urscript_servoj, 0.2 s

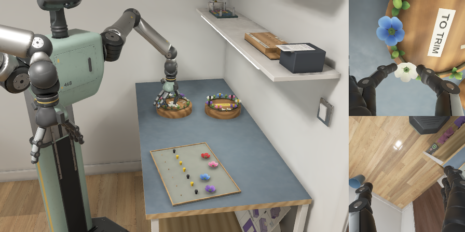R joints -16 135 26 124 -66 37 59, 420 -324 393, 0 0 -100, 0 100 0, 126, tips 0 -75 145, 23 74 147, 0 74 147, -23 74 147. L joints 63 123 -109 103 -47 6 -41, 88 667 88, -1 -1 -100, 35 94 -1, 34, tips 0 27 145, 23 -99 131, 0 -26 147, -23 -100 132. Torso joints 831. Base. Camera 1249 -820 944, -54 71 -45, 80 60 -1
servoj([-0.2770, 2.3554, 0.4575, 2.1613, -1.1442, 0.6389, 1.0293]) # right
rq_move(0) # right
set_thumb([0.000, -0.075, 0.145]) # right
set_index([0.023, 0.074, 0.147]) # right
set_middle([0.000, 0.074, 0.147]) # right
set_ring([-0.023, 0.074, 0.147]) # right
servoj([1.0994, 2.1414, -1.9054, 1.7926, -0.8125, 0.0989, -0.7130]) # left
rq_move(186) # left
set_thumb([0.000, 0.027, 0.145]) # left
set_index([0.023, -0.099, 0.131]) # left
set_middle([0.000, -0.026, 0.147]) # left
set_ring([-0.023, -0.100, 0.132]) # left
set_torso([0.831])
set_base([0.000, 0.000, 0.0000])

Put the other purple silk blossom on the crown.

servoj([1.0997, 2.1414, -1.9055, 1.7935, -0.8120, 0.0981, -0.7127]) # left
rq_move(192) # left
set_thumb([0.000, 0.025, 0.145]) # left
set_middle([0.000, -0.023, 0.146]) # left
set_ring([-0.023, -0.099, 0.131]) # left
set_base([0.000, 0.000, -0.0003])
